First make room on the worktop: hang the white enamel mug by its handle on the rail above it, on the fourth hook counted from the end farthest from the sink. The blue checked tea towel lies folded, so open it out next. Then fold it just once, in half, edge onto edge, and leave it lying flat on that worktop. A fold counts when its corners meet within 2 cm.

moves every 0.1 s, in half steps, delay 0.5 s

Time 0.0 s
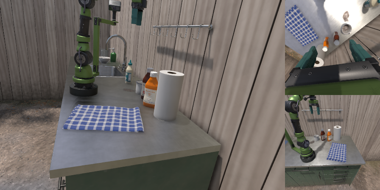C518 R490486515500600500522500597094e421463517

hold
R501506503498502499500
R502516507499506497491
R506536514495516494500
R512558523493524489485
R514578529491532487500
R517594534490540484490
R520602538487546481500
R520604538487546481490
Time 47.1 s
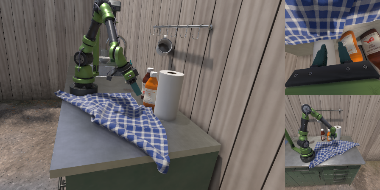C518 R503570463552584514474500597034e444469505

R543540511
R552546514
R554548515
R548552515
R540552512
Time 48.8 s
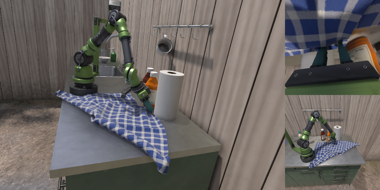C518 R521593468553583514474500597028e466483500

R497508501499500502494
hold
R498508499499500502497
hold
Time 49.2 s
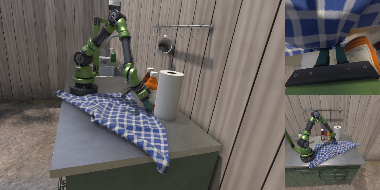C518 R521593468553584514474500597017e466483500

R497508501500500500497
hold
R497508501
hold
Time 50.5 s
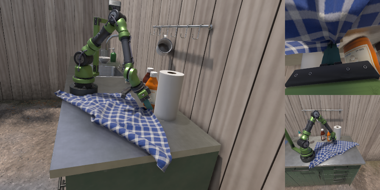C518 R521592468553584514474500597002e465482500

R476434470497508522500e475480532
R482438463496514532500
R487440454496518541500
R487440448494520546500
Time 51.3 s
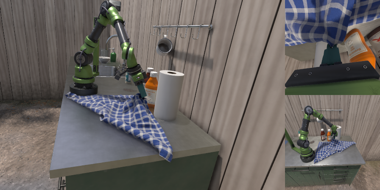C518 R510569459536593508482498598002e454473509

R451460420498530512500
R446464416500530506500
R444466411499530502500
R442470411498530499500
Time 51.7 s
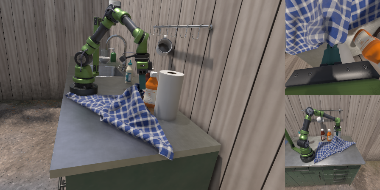C518 R505556446508600501500499600002e461478507

R440478410498532499500
R440486410497532497500
R442498409493532496500e494528439
R442508409491532495500e493532441
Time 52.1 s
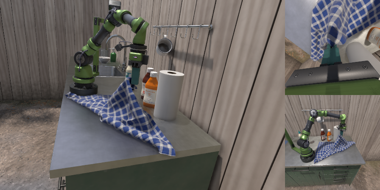C518 R494547428500600500523500597002e463482497

R440520408489530495500e489532442
R440526408487530494500e484532443
R442534411487532494500e482536444
R442538411485530493500e479538445
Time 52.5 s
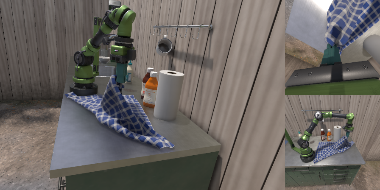C518 R481543408501600498545501589002e461487483

R444544411483528493500e478540449
R446552416483526493500e479540454
R451560422483522493500e479542458
R454568425481518492500
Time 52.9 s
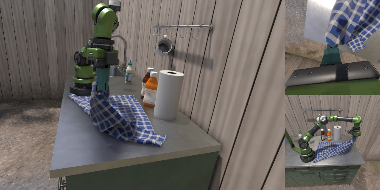C518 R468548388504599490565505576002e458495470

R457576430481516494500
R459580435480514496500
R467576444482510497500
R474570456486508498500
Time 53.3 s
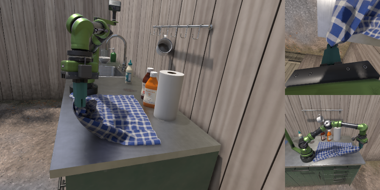C518 R455558370505598479580509560002e453504458

R482560471490504499500
R491552482492502498500
R495542488
R496532492497500501500
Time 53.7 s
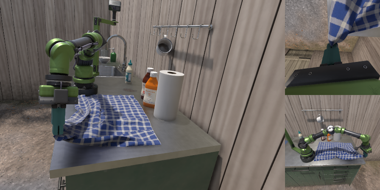C518 R446575355506594466586512549002e448514451

R497516495
hold
R500500500
hold
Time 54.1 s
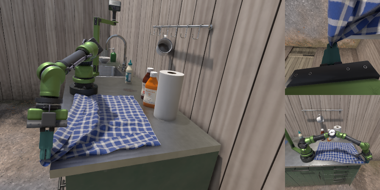C518 R442588349507591459588514545002e447521448

R502500501500500500538
R500498500
R500496500
hold
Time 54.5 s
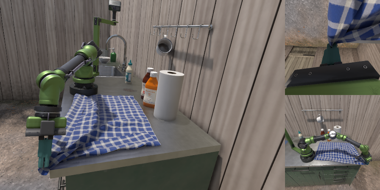C518 R442591348506591459588515545002e446522448

R500496500
R500496500
R500496500
R499488504
R498478508e510484509
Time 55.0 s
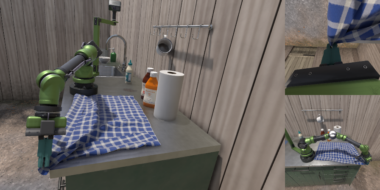C518 R442590348506591459588515545017e447522448

R495458515e514468517
R492442525e512452523
R487434534503500499500e512444529
R488438546506502500500
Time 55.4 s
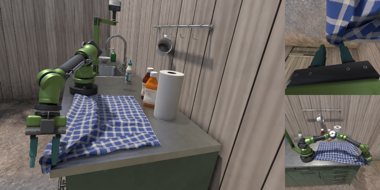C518 R442589348506591459588515545040e447521448

R484452566512506502500
R482466585520508502500
R478478598525508501500
R477486608529510503500
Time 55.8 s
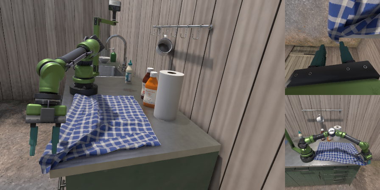C518 R440579353506591459588515545040e449511453

R477490614530512503500
R475488614530512503500e510462543
R478488604529510503500e507470538
R481490588525508501500e503474532
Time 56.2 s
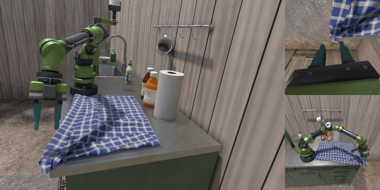C518 R437569368504595468590511543040e453499462

R486494565518506501500
R492496539512506502500
R496498520
hold
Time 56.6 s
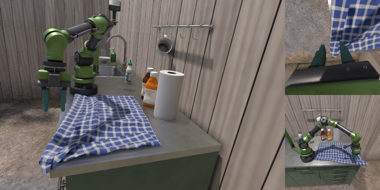C518 R431566395501600490593503536040e455490472

hold
hold
R511504499502498501500
R528506498
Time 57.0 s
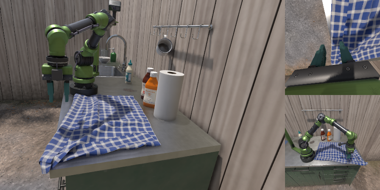C518 R429565404500600499595500533040e455487476

R554510500500496500500
R578516499498494499500
R595520498500494500500
R606522497500494500500e543528511
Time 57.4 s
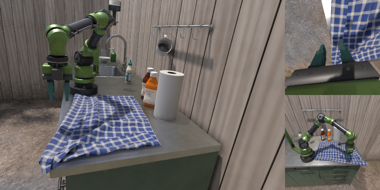C518 R431565405500600500594500533040e455487476

R609522498500492500500e543534511
R609522498500492500500e539534508
R611522499499494497500e534534504
R611524499499494497500e533538502
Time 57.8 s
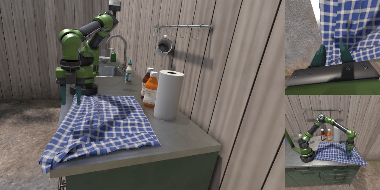C518 R445568404500600500593500536040e460490478

R607526498498492499500
R605528499496492499500
R598532501493494496500
R592538501490496493500
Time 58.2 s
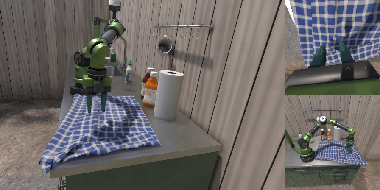C518 R470573404500600500591500541040e469497480

R585542501488496492500
R575542502488496492500
R549540503489496495500e521530513
R525538501
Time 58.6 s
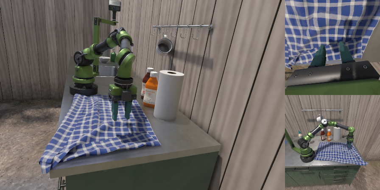C518 R493579404501600497589501546040e475506480

R509532499
R503524499
R500512500
hold
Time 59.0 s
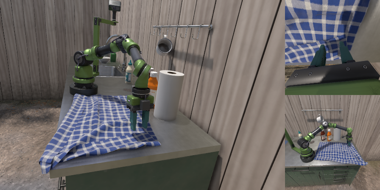C518 R508589404506599489587500549040e480513482

hold
R500502500500500500494
hold
hold
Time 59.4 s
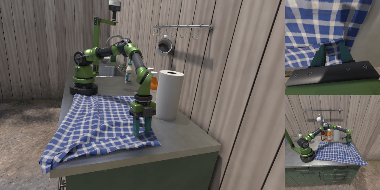C518 R509594404506599488587500549040e482516482

hold
R500500500500500500494
hold
R500502500500500500494
hold
R500500500500500500494
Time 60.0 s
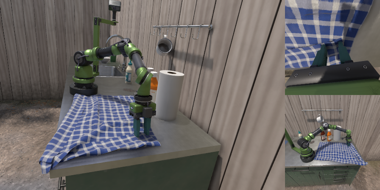C518 R509594404506599488587500549034e482516482

hold
R500502500500500500494
hold
R500502500500500500497
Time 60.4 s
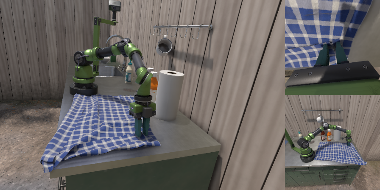C518 R509594404506599488587500549023e481516482

hold
R499502502500500500497
hold
R500502500
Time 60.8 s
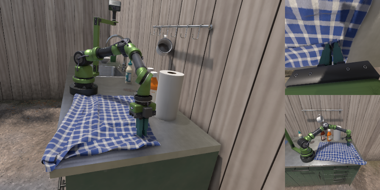C518 R509594404506599488587500549006e482516482

hold
hold
hold
R501490496
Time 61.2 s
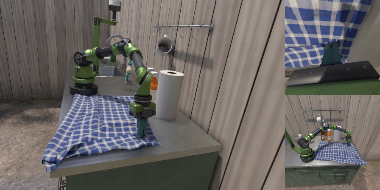C518 R509594404506599488587500549003e482516482

R505476489
R511454476497500497500
R515442465494500494500
R524440451487500488500
R532448439481500481500
R536468430475498478500
R537492428473496479500
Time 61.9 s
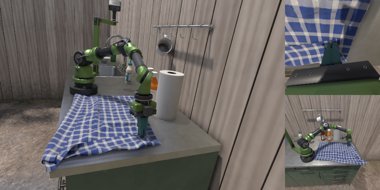C518 R511589402507599488587500549003e480515480

R536518432474496482500
R534534437478496485500
R526542449483498488500
R519544464488498492500
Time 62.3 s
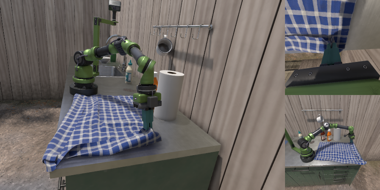C518 R516578391517596477587496549003e477515475

R513538477491500495500
R509528486493500496500
R504514493
hold
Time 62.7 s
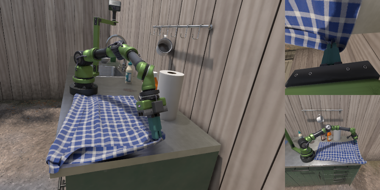C518 R523583377529588462585495552003e475523468

hold
R500498500500500500537
hold
R500496500
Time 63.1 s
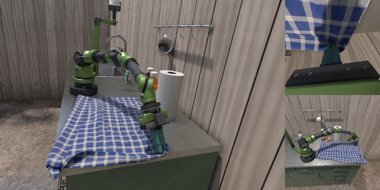C518 R526590372532584457585495553003e474528466

hold
R500496500
R500496500
R499486502e503498505
R497472503
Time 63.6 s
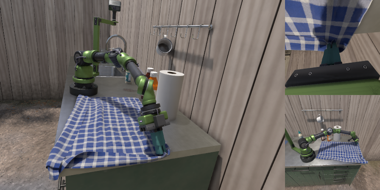C518 R526590372532584457585495553003e474528466

R495450509
R491432516502500501500
R473430527507502504500
R450442539512506508500
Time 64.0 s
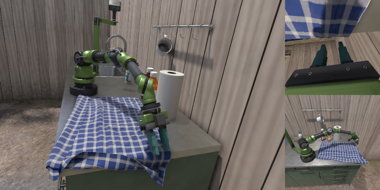C518 R526588372532584457585495553040e474527467

R430456552517508512500
R413468563521508513500e497436545
R403472569525510514500e493440544
R401472570524510516500e486444538
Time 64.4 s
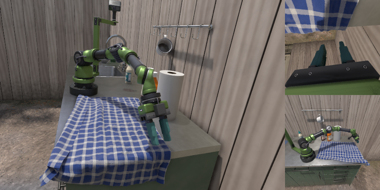C518 R523575376531586459585494552040e475517471

R402472568524510516500e481448534
R401472570524510516500e478452531
R401472570524510516500e477456528
R403474570524510516500e475458528
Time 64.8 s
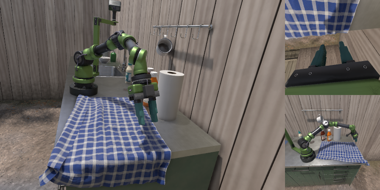C518 R508567387523592468588494547040e474503481

R405482571521510513500e474460530
R407492572518508510500
R409504572514508509500
R411514573508506507500
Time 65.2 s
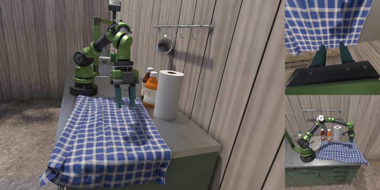C518 R486561402511598483592497539040e469491489

R412522573505506504500e469466545
R414528574503506503500
R414532574501506503500
R416534575499506502500
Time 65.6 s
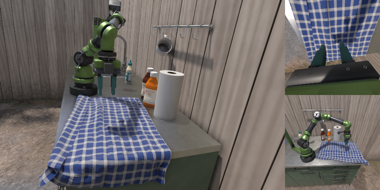C518 R466558418503600497594498533040e463482496

R422530568e465478533
R432526558501504503500
R452518542
R471512527500502500500
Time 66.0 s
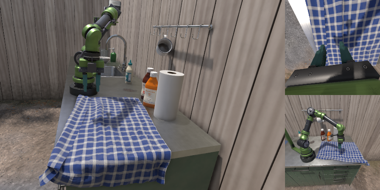C518 R448563434501600500596499528040e455474506

R486506512500502500500
hold
hold
hold
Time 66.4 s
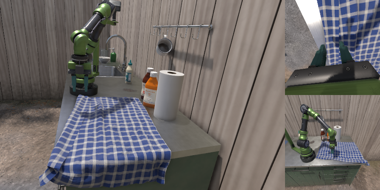C518 R432569448500600500597500525040e448470512

R502508507502500501497
R505518516506502502494
R510534530510504503500
R514550542511506504500
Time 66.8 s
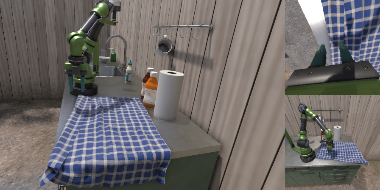C518 R429570450500600500597500524040e447470512

R516564555516506503494
R518568558518506503500e542526473
R516560545514506502494
R510548528508504500500
R504534514504502501494
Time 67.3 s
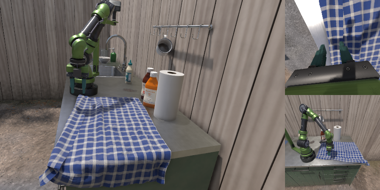C518 R431576455499600505597500522034e451471510

R499524504
R489512496500500500496
R475504494
R457500491500500500497
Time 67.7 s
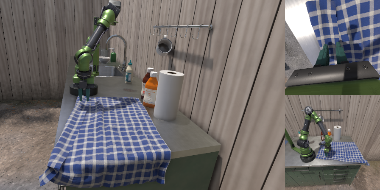C518 R435591466497599517598500518022e458477504

R445500489
R438500489500500500503
R438500489
R438500489e481504461
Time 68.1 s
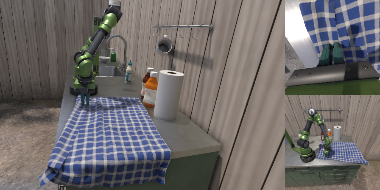C518 R433594466497598517598500517013e459478500

R438500489e481506461
R438500489e476506461
R441500488e474504463
R447490490e476502476
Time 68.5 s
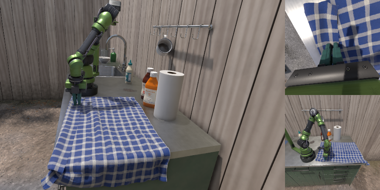C518 R421594464497598517599500517009e454478491

R457478489
R478458489
R502442488498498499507
R534440485494494498500
